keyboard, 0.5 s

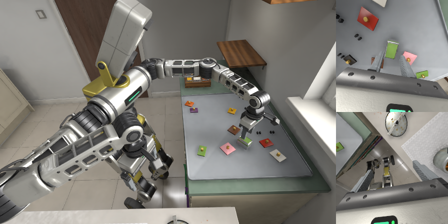R -122 511 282, 0 100 0, -49 0 -87, 110. L 325 660 534, 0 100 0, -79 0 -61, 43. Base. Camera 753, -6 67 74, 100 8 0

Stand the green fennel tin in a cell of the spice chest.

L> d3 f18 w1 e1
